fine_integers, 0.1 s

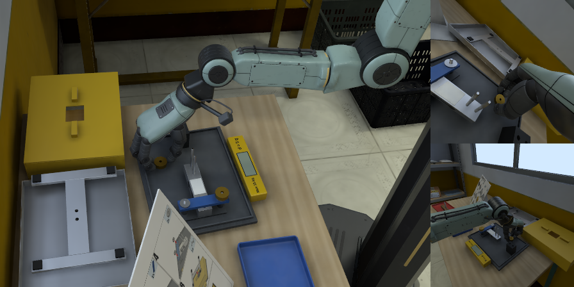R 521 236 37, 0 0 -100, 78 62 0, 29, tips 19 33 149, 30 81 150, 8 80 150, -13 49 80. Base. Camera 241 959 951, 14 -66 -74, -95 -30 8
52134,23629,3713,13692,28254,-8,2867,1908,3263,14874,3042,8096,14978,800,7984,14983,-1328,4862,7960,0,0,0

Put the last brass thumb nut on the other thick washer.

52170,23535,3372,13685,28235,18,2246,1898,3521,14871,3040,7732,14973,799,7500,14982,-1326,4861,7969,1,0,-1
